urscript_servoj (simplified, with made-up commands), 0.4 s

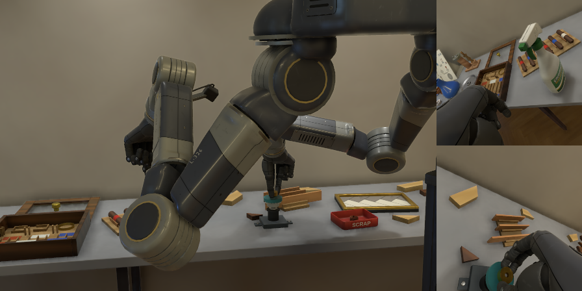R joints 19 45 -69 88 5 -112 98, 508 -141 94, 1 0 -100, 56 -83 0, 17, tips 15 30 124, 23 62 125, 6 62 125, -10 43 56, -22 41 51. L joints 67 47 -61 125 40 -100 26, 428 259 225, 0 0 -100, -100 0 0, 31, tips 15 -15 124, 15 -78 125, 7 -44 74, -10 -40 66, -21 -39 60. Torso joints 564. Base. Camera -469 762 487, 79 -58 -20, -60 -80 -3
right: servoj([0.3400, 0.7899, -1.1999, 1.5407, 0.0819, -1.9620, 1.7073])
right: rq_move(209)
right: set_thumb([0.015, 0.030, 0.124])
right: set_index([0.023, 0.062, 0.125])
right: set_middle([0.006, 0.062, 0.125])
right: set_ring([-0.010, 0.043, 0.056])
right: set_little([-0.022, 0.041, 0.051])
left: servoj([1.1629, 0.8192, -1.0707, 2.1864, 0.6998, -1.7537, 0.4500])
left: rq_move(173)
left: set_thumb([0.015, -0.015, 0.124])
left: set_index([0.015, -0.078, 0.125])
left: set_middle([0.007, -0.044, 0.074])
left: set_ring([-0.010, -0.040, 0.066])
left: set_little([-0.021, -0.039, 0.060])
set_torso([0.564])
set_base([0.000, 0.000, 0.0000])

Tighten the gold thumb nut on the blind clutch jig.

right: servoj([0.4448, 0.7801, -1.2788, 1.6251, 0.0973, -1.8513, 1.5441])
right: rq_move(193)
right: set_thumb([0.013, 0.026, 0.124])
right: set_index([0.025, 0.065, 0.125])
right: set_middle([0.006, 0.065, 0.125])
right: set_little([-0.021, 0.041, 0.051])
left: set_thumb([0.015, -0.014, 0.124])
left: set_little([-0.021, -0.039, 0.059])
set_base([0.000, 0.000, -0.0002])
